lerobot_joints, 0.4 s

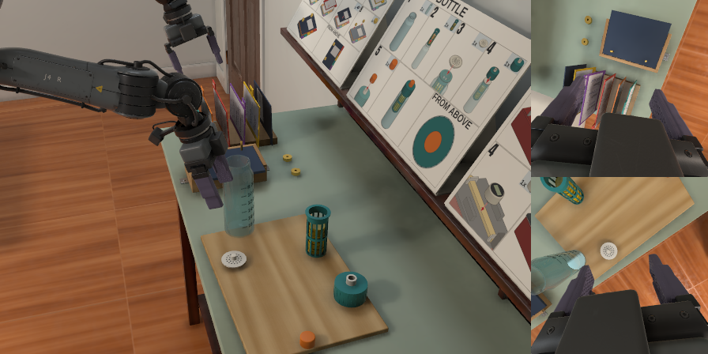R joints -27 23 -12 112 -16 -60 37, 310 -243 237, 32 2 -95, 5 -100 0, 80. L joints -51 40 -35 131 31 -48 -36, 133 205 289, 35 -6 -93, -81 -53 -27, 94. Torso joints 787. Base. Camera 614 -1200 920, -18 82 -55, 98 21 0
{"right_j1.pos": -27.2, "right_j2.pos": 23.5, "right_j3.pos": -12.4, "right_j4.pos": 111.7, "right_j5.pos": -15.9, "right_j6.pos": -60.5, "right_j7.pos": 36.8, "right_grip.pos": 85, "left_j1.pos": -51.4, "left_j2.pos": 40.3, "left_j3.pos": -35.4, "left_j4.pos": 130.6, "left_j5.pos": 31.5, "left_j6.pos": -48.0, "left_j7.pos": -36.2, "left_grip.pos": 100, "t1.pos": 786.8, "forward.pos": 0.0, "left.pos": 0.0, "turn_left.pos": 0.0}

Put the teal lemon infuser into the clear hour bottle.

{"right_j1.pos": -27.3, "right_j2.pos": 23.4, "right_j3.pos": -12.4, "right_j4.pos": 111.7, "right_j5.pos": -16.0, "right_j6.pos": -60.5, "right_j7.pos": 36.8, "right_grip.pos": 85, "left_j1.pos": -51.4, "left_j2.pos": 40.3, "left_j3.pos": -35.4, "left_j4.pos": 130.6, "left_j5.pos": 31.6, "left_j6.pos": -48.0, "left_j7.pos": -36.3, "left_grip.pos": 100, "t1.pos": 786.8, "forward.pos": 52.9, "left.pos": -49.8, "turn_left.pos": 12.6}
